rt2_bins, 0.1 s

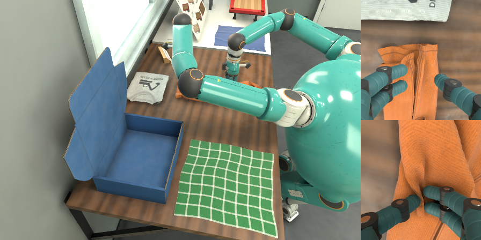R 448 95 23, -1 0 -100, -85 53 0, 4, tips 0 -9 142, 12 11 144, -12 11 144. L 587 266 128, 12 -14 -98, 62 -76 18, 34, tips 0 26 146, 12 -25 147, -12 -25 147. Base. Camera -168 923 825, 53 -45 -72, -64 -77 1

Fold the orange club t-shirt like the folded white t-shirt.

0 128 128 128 128 128 128 255 128 132 126 128 124 126 128 124 127 128 128 128 128 128 128 185 128 128 128 128 128 128 128 128 128 128 128 128
